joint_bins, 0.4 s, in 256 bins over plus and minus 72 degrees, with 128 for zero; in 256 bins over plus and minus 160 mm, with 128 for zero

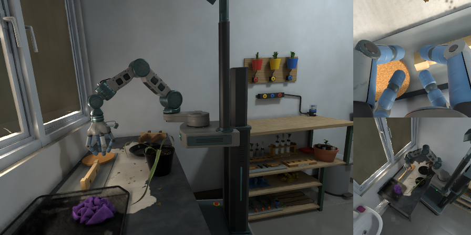R joints 11 -44 38 92 0 50 -4, 584 200 108, -1 -1 -100, 81 59 -1, 40, tips 0 -29 158, 29 0 158, 0 30 157, -29 0 157. Torso joints 581. Base. Camera 161 1067 424, 3 -98 -18, -100 -2 -5

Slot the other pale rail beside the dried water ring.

108 141 148 91 127 144 108 63 128 128 128 128 128 128 128 128 128 128 128 128 128 128 128 128
